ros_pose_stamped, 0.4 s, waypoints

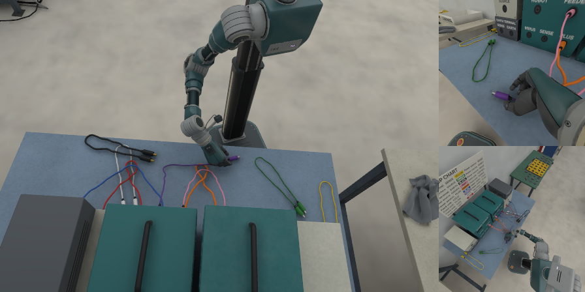R 341 -250 28, 0 60 -80, 100 0 0, 16, tips 15 25 124, 15 70 125, 6 43 75, -10 40 66, -21 39 60. Base. Camera 819 -538 1108, -44 22 -87, 31 95 8
pose: {position: {x: 0.3413, y: -0.2498, z: 0.0283}, orientation: {x: -0.672, y: -0.671, z: -0.222, w: 0.221}}
gripper: {position: 0.0164}
thumb: {thumb_x: 0.0147, thumb_y: 0.0253, thumb_z: 0.1244}
index: {index_x: 0.0150, index_y: 0.0697, index_z: 0.1253}
middle: {middle_x: 0.0063, middle_y: 0.0435, middle_z: 0.0745}
ring: {ring_x: -0.0097, ring_y: 0.0403, ring_z: 0.0663}
little: {little_x: -0.0214, little_y: 0.0390, little_z: 0.0596}
base: {forward: 0.0000, left: 0.0000, turn_left: 0.000}

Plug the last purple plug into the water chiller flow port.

pose: {position: {x: 0.3415, y: -0.2381, z: 0.0115}, orientation: {x: -0.673, y: -0.669, z: -0.226, w: 0.221}}
thumb: {thumb_x: 0.0147, thumb_y: 0.0252, thumb_z: 0.1237}
index: {index_x: 0.0148, index_y: 0.0701, index_z: 0.1253}
middle: {middle_x: 0.0062, middle_y: 0.0435, middle_z: 0.0746}
ring: {ring_x: -0.0097, ring_y: 0.0403, ring_z: 0.0664}
little: {little_x: -0.0212, little_y: 0.0390, little_z: 0.0596}
base: {forward: -0.0001, left: -0.0001, turn_left: 0.000}
